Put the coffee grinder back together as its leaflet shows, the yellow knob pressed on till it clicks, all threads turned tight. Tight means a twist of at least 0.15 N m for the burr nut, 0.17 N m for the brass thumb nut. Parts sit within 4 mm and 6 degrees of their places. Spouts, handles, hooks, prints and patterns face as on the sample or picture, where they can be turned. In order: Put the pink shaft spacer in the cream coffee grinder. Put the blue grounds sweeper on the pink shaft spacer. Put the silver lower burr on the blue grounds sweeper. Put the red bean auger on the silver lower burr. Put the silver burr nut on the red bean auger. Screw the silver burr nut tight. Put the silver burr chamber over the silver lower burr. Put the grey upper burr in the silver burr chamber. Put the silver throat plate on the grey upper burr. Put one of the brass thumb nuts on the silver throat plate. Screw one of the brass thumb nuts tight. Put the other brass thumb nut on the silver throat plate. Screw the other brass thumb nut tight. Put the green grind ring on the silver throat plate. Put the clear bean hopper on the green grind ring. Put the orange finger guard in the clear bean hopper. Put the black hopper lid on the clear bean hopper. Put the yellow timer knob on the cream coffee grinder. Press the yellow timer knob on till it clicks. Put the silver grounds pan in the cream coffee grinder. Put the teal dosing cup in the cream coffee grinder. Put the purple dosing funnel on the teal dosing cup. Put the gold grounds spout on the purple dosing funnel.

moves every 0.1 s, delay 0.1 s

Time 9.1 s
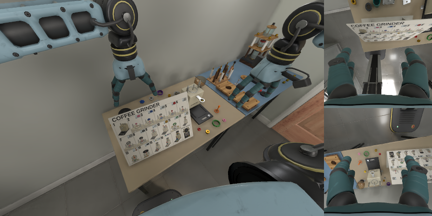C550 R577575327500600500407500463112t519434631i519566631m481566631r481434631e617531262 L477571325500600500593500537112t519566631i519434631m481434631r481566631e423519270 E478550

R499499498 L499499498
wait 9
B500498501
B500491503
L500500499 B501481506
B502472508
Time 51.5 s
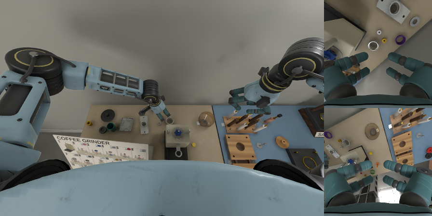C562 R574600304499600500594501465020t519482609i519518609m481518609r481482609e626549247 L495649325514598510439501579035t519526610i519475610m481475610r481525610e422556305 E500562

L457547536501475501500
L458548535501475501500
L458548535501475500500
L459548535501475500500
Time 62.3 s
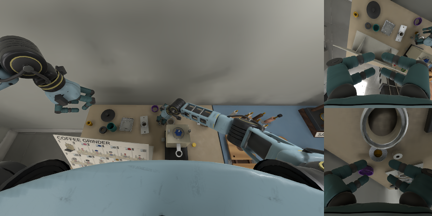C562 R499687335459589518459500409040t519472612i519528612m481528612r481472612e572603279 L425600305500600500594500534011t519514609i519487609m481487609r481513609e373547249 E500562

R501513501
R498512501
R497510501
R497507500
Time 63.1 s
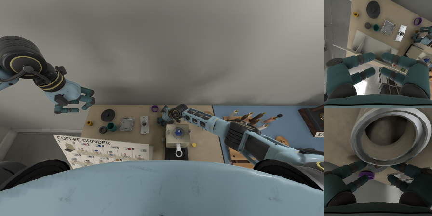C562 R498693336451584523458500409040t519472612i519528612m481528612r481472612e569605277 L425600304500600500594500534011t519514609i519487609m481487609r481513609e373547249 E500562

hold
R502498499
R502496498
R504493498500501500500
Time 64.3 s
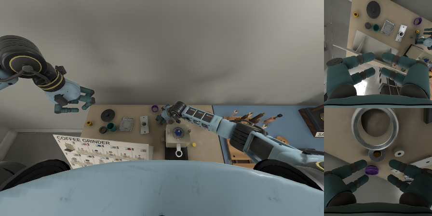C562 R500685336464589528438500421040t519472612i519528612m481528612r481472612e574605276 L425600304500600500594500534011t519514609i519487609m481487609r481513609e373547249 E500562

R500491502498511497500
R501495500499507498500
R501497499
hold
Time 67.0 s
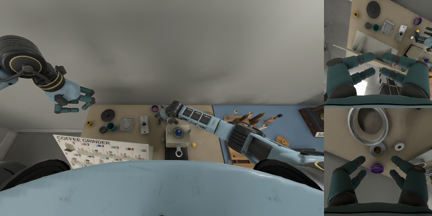C562 R500683336470590531428500431056t519465631i519536631m481536631r481464631e573606275 L425600304500600500594500534011t519514609i519487609m481487609r481513609e373547249 E500562

R502502499501501501500t500506499i500492499m500492499r500508499
R501502499501501501500t500500501i500499500m500499500r500501500
R501502499501501501500t500504499i500493499m500493499r500507499
R501502499501501501500t500500501i500501501m500501501r500499501
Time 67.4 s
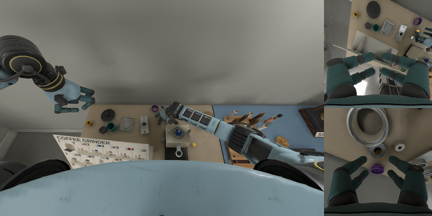C562 R500684336470590532427500432046t519468631i519531630m481531630r481469631e573606274 L425600305500600500594500534011t519514609i519487609m481487609r481513609e373547249 E500562

R502502499501501501500
R502501499501501501500
R502501498501501501500t500499500i500501500m500501500r500499500
R501501498501501501500
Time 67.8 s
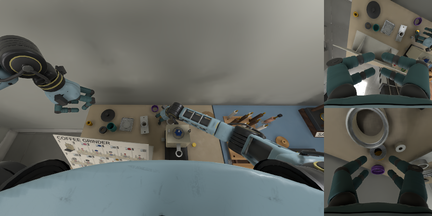C562 R501684336469589533426500432046t519469632i519531631m481531631r481469631e573607273 L425600305500600500594500534011t519514609i519487609m481487609r481513609e373547249 E500562

R501502499501501501500
R501502499501501501500
R501503499
R501504499
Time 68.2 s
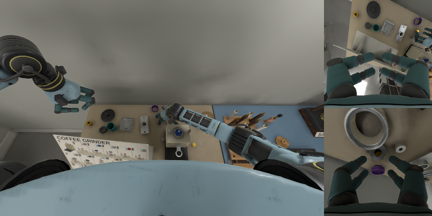C562 R501685336469589535426500433047t519468631i519531631m481531631r481469631e573607273 L425600305500600500594500534011t519514609i519487609m481487609r481513609e373547249 E500562

R501506499
R501508499
R501508499
R501507499
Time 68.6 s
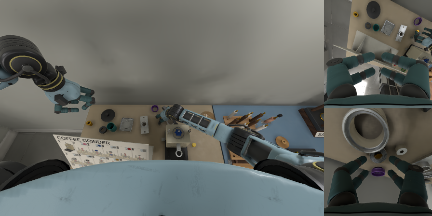C562 R501687336469588535426500433047t519468631i519531631m481531631r481469631e572607272 L425600305500600500594500534011t519514609i519487609m481487609r481513609e373547249 E500562

R501506499
hold
hold
hold
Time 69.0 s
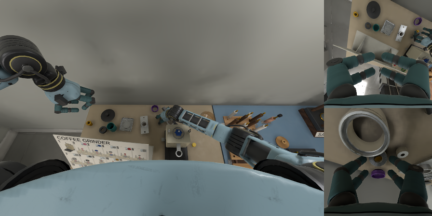C562 R501689336469588535426500433047t519468631i519531631m481531631r481469631e571608272 L425600305500600500594500534011t519514609i519487609m481487609r481513609e373547249 E500562

R501500499
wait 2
R501500499500503500500t500503499i500496499m500496499r500504499
R502500499500504500500t500507498i500490498m500490498r500510498
Rt500503500i500496500m500496500r500504500
Rt500499501i500502501m500502501r500498501
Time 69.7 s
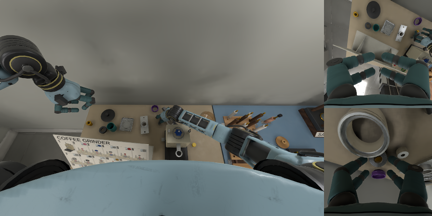C562 R501689336470588535424500435040t519471630i519528630m481528630r481472630e571608272 L425600305500600500594500534011t519514609i519487609m481487609r481513609e373547249 E500562

R501500499t500498501i500504501m500504501r500496501
hold
hold
hold
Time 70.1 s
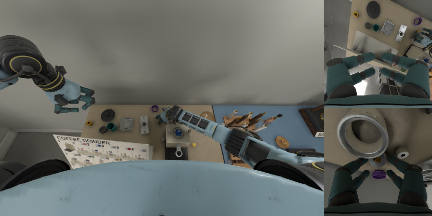C562 R501690336470588536423500436042t519471631i519529631m481529631r481471631e570608272 L425600305500600500594500534011t519514609i519487609m481487609r481513609e373547249 E500562

Rt500505500i500495500m500495500r500505500
hold
Rt500505500i500495500m500495500r500505500
Ri500498500m500495500r500505500
Rt500501500i500499500m500498500r500502500
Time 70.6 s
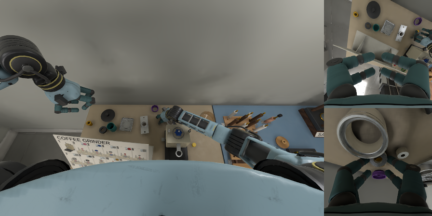C562 R501690336470588536423500436034t519475631i519526631m481524631r481476631e570608271 L425600305500600500594500534011t519514609i519487609m481487609r481513609e373547249 E500562

Rt500504499i500493499m500495499r500505499
Rt500508498i500487497m500490497r500510497
Rt500510497i500483495m500487496r500513496
hold
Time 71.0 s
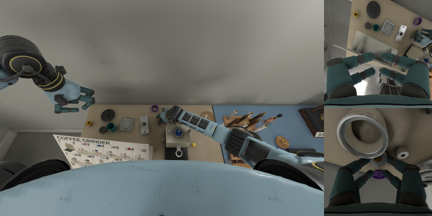C562 R501690336470589536423500436032t519476631i519524631m481516629r481484629e570608272 L425600305500600500594500534011t519514609i519487609m481487609r481513609e373547249 E500562

Rt500512497i500483495m500493498r500507498
R501498499t500511497
R501497499
R501492500
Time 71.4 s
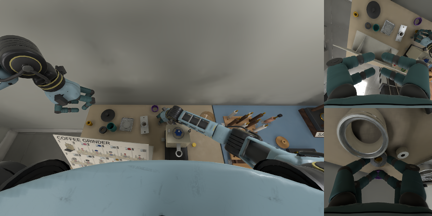C562 R501689336470588536423500436031t519477631i519524631m481508627r481492627e570608271 L425600305500600500594500534011t519514609i519487609m481487609r481513609e373547249 E500562

R500486501
R499476502
R499464503e513493505
R500452500500499500500e519490507
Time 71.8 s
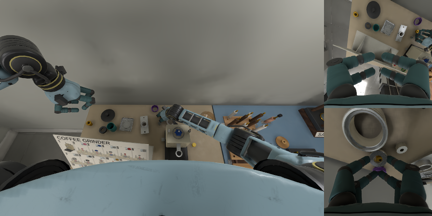C562 R501685337470589536423500436031t519477631i519524631m481508627r481492627e572608272 L425600305500600500594500534011t519514609i519487609m481487609r481513609e373547249 E500562

R502443496499497499500
R505437488497492497500
R509434479495486495500
R512434469493481492500
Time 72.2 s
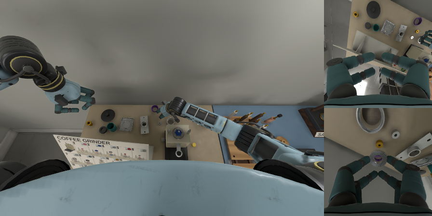C562 R501668335470589533426500433031t519477631i519524631m481508627r481492627e579605274 L425600304500600500594500534011t519514609i519487609m481487609r481513609e373547249 E500562

R515435462491476490500
R517438456490473488500
R519442451490470486500
R520449447491467484500
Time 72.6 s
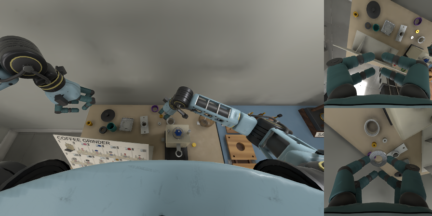C562 R506648324473594519444501417031t519477631i519524631m481508627r481492627e587598277 L425600304500600500594500534011t519514609i519487609m481487609r481513609e373547249 E500562

R522459442492464481500
R522472441493464480500
R521485445493466481500
R518496454494472484500
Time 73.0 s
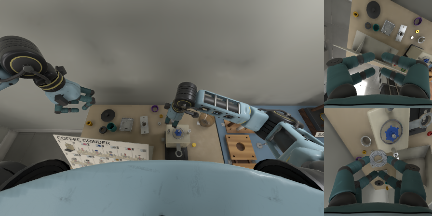C562 R512636307488599505477502403031t519477631i519524631m481508627r481492627e591592281 L425600304500600500594500534011t519514609i519487609m481487609r481513609e373547249 E500562

R513502467495480488500
R508504479496487493500
hold
hold
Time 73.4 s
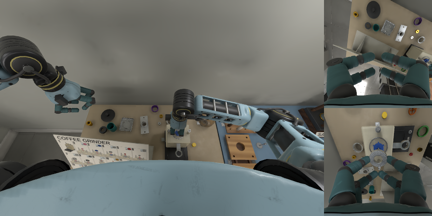C562 R516637297499600499498499400031t519477631i519524631m481508627r481492627e591591282 L425600305500600500594500534011t519514609i519487609m481487609r481513609e373547249 E500562

hold
hold
R501500499
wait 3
R501502499
R502505500501500501500
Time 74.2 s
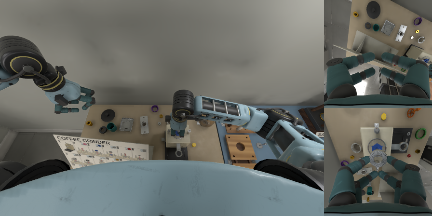C562 R516637296500600497500497400031t519477631i519524631m481508627r481492627e591591282 L425600305500600500594500534011t519514609i519487609m481487609r481513609e373547249 E500562

R503511500501500503500
R503517500501500504500
R502522500501500504500
R502524500
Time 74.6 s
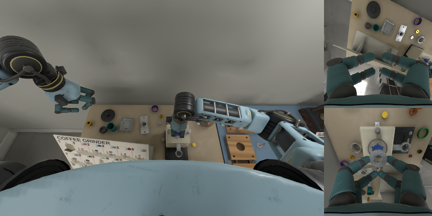C562 R517641296497600498500498400031t519477631i519524631m481508627r481492627e592592281 L425600305500600500594500534011t519514609i519487609m481487609r481513609e373547249 E500562

R502523499
R501521499
R501516499
R500511499
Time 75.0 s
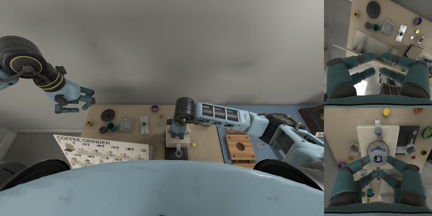C562 R517648297496600499500499400031t519477631i519524631m481508627r481492627e593593279 L425600305500600500594500534011t519514609i519487609m481487609r481513609e373547249 E500562

hold
hold
R501500499
hold
hold
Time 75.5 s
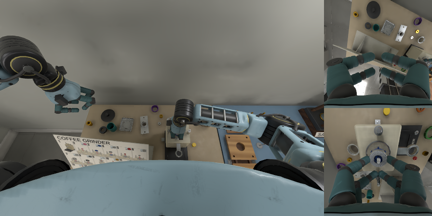C562 R517650297496600499500499400031t519477631i519524631m481508627r481492627e593594278 L425600305500600500594500534011t519514609i519487609m481487609r481513609e373547249 E500562

R501500499
R501501499
R501502499i500482494
R501504499
R500505499
R500506499
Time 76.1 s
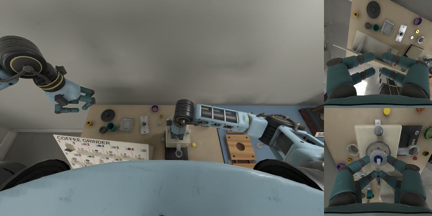C562 R517651297496600499500499400031t519477631i519524631m481508627r481492627e593594278 L425600305500600500594500534011t519514609i519487609m481487609r481513609e373547249 E500562

R501505499
R501504499
R501503499
hold
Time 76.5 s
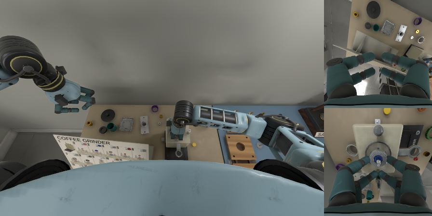C562 R517652297496600499500499400031t519477631i519524631m481508627r481492627e593594277 L425600305500600500594500534011t519514609i519487609m481487609r481513609e373547249 E500562

hold
hold
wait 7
Rt500505499i500491498
Rt500499500i500499500
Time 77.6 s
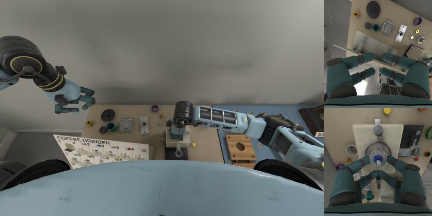C562 R517653297496600499500499400031t519477631i519524631m481508627r481492627e593594277 L425600305500600500594500534011t519514609i519487609m481487609r481513609e373547249 E500562

Rt500498500i500502500m500502500r500498500
Rt500496500i500504500m500505501r500495501
Rt500491500i500509499m500516502r500484502
Rm500518503r500482503
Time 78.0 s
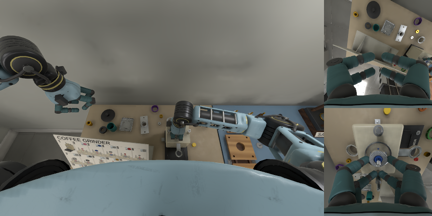C562 R517653297496600499500499400036t519475631i519527632m481509627r481491627e593594277 L425600305500600500594500534011t519514609i519487609m481487609r481513609e373547249 E500562

Rt500497500i500502500m500516503r500484503
Ri500499500m500510502r500490502
R501499499m500506501r500494501
R501497499
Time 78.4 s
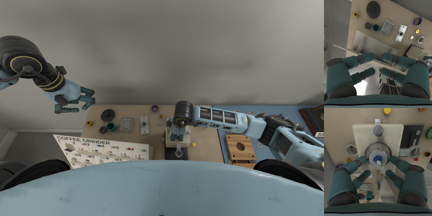C562 R517653297496600499500499400048t519468631i519532631m481527630r481473630e593594277 L425600305500600500594500534011t519514609i519487609m481487609r481513609e373547249 E500562

R501491499
R501483499
R501476499
R501470499
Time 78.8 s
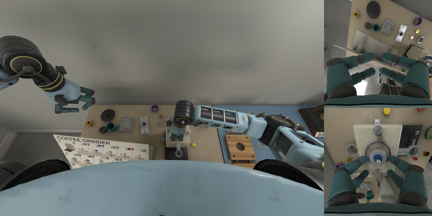C562 R517651297496600499500499400047t519469631i519532631m481530631r481470631e593594278 L425600305500600500594500534011t519514609i519487609m481487609r481513609e373547249 E500562

R501470499
R500475499
R500483499
hold
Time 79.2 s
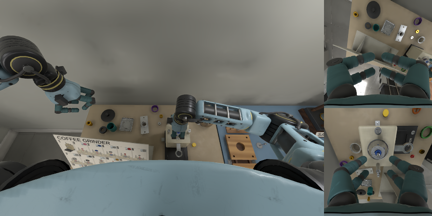C562 R517642297496600499500499400047t519469631i519532631m481530631r481470631e594592279 L425600305500600500594500534011t519514609i519487609m481487609r481513609e373547249 E500562

R501495499
R501498499r500499500
hold
hold
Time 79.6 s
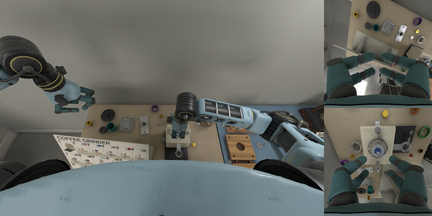C562 R517640297496600499500499400047t519469631i519532631m481530631r481470631e593592280 L425600305500600500594500534011t519514609i519487609m481487609r481513609e373547249 E500562

Rm500501500
Rt500495502i500505502m500506502r500495502
Rt500484503i500516503m500517503r500483503
Rt500473501i500527501m500528501r500472501
Rt500473498i500528498m500529498r500471498
Rt500481497i500520497m500521497
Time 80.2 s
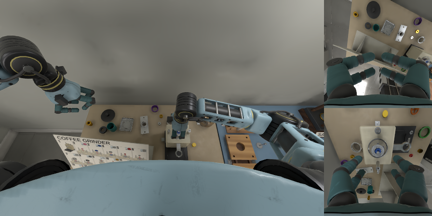C562 R517640297496600499500499400087t519447634i519551634m481550634r481449634e593592280 L425600305500600500594500534011t519514609i519487609m481487609r481513609e373547249 E500562

Rm500511498r500489498
Ri500505499
hold
R501499499t500506500i500494500m500494500r500506500
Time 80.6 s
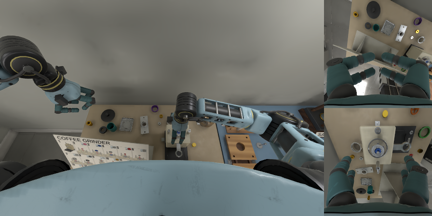C562 R517640297496600499500499400112t519434631i519566631m481566631r481434631e593592280 L425600305500600500594500534011t519514609i519487609m481487609r481513609e373547249 E500562

R505497500501497500500t500512500i500488500m500488500r500512500
R510493501501494500500t500512500i500488500m500488500r500512500
R522485502501487500500t500511500i500489500m500489500r500511500
R534477503501481500500t500511499i500489500m500489500r500511500
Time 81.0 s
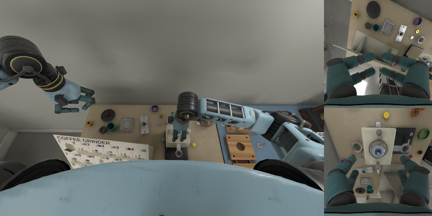C562 R518639297496600499503500400092t519446631i519554631m481554631r481445631e594591280 L425600305500600500594500534011t519514609i519487609m481487609r481513609e373547249 E500562

R546469505501473499500t500512494i500489496m500489496r500511496
R555463506501467499500t500513487i500489491m500489491r500511491
R560459507501464498500t500516483i500485484m500485484r500515484
R562457507501462498500t500513486i500485484m500485484r500515484
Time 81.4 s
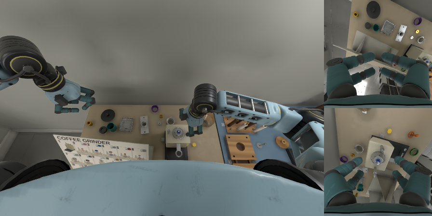C562 R532629299496600500531501405062t519463622i519541626m481541626r481459626e605582277 L425600305500600500594500534011t519514609i519487609m481487609r481513609e373547249 E500562

R563456506501462498500t500510490i500488487m500488487r500512487
R563456506500461498500t500508495i500492491m500491491r500509491
R564456506500461498500t500509498i500492495m500492495r500508495
R563456507501462498500t500504499i500491497m500491497r500509497
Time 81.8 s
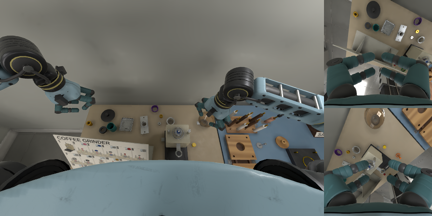C562 R551616301498600500566501425033t519477610i519526611m481525611r481474611e618567268 L425600305500600500594500534011t519514609i519487609m481487609r481513609e373547249 E500562

R559459506501464498500i500499499m500500499r500501499
R552463505501468498500t500505498i500497497m500497497r500503497
R541471504500475499500t500501499i500498499m500498499r500502499
R529480502500482499500t500502499i500495498m500495498r500505498
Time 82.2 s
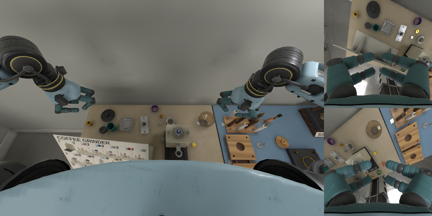C562 R568604304500600501589501454022t519483608i519521608m481521608r481479608e625554254 L425600305500600500594500534011t519514609i519487609m481487609r481513609e372547249 E500562

R517488501t500502498i500493497m500493497r500507497
Rt500500501i500499501m500499501r500501501
Rt500501501i500500501m500500501r500500501
R501499499500499500500t500498502i500502503m500502503r500498503
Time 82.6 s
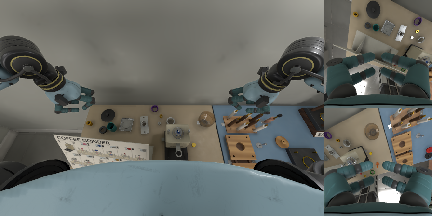C562 R574600304500600500594500465017t519483608i519516607m481516607r481484607e627550249 L425600305500600500594500534011t519514609i519487609m481487609r481513609e372547249 E500562

Rt500499501
Ri500501501m500501501r500499501
hold
B499500500
B491503500
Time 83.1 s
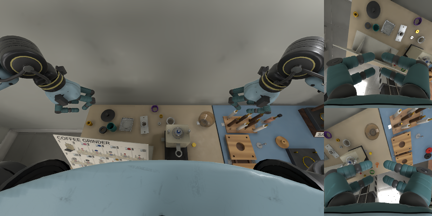C562 R574600304500600500594500466019t519482609i519518609m481518609r481482609e627550248 L425600305500600500594500534011t519514609i519487609m481487609r481513609e372547249 E500562

B478508500
B463513500
B453516500
B449517500
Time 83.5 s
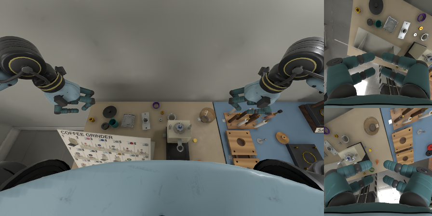C563 R574600302500600500594500466019t519482609i519518609m481518609r481482609e627549247 L425600303500600499594501534011t519514609i519487609m481487609r481513609e372547248 E500562

B452516500
B461513500
B475508500
hold
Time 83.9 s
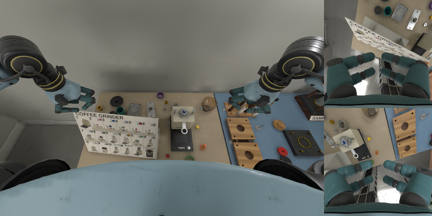C562 R575599305500600501594500466019t519482609i519518609m481518609r481482609e628550251 L425600306500600501594500534011t519514609i519487609m481487609r481513609e373547252 E500562

hold
hold
hold
R499498496
